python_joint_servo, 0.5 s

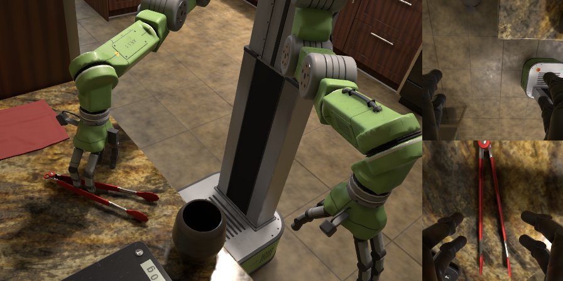R joints -31 49 28 16 149 103 -36, 626 133 68, 9 7 -99, -82 -56 -12, 75, tips 18 -46 147, 18 45 146, -18 45 146, -18 -45 147. L joints 52 21 74 18 61 -149 98, 401 613 184, 0 0 -100, 0 -100 0, 126, tips 18 74 147, 18 -74 147, -18 -74 147, -18 74 147. Torso joints 782. Camera 879 760 773, -52 -54 -66, -79 61 12
right.servo_j([-0.538, 0.852, 0.484, 0.275, 2.592, 1.800, -0.625])
right.gripper.move(0.075)
right.move_thumb(0.018, -0.046, 0.147)
right.move_index(0.018, 0.045, 0.146)
right.move_middle(-0.018, 0.045, 0.146)
right.move_ring(-0.018, -0.045, 0.147)
left.servo_j([0.915, 0.366, 1.287, 0.323, 1.058, -2.594, 1.713])
left.gripper.move(0.126)
left.move_thumb(0.018, 0.074, 0.147)
left.move_index(0.018, -0.074, 0.147)
left.move_middle(-0.018, -0.074, 0.147)
left.move_ring(-0.018, 0.074, 0.147)
torso.move(0.782)

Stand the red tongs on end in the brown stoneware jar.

right.servo_j([-0.531, 0.881, 0.399, 0.287, 2.637, 1.715, -0.631])
right.gripper.move(0.069)
right.move_thumb(0.018, -0.041, 0.147)
right.move_index(0.018, 0.040, 0.146)
right.move_middle(-0.018, 0.040, 0.146)
right.move_ring(-0.018, -0.040, 0.147)
left.servo_j([0.914, 0.369, 1.283, 0.322, 1.057, -2.593, 1.713])
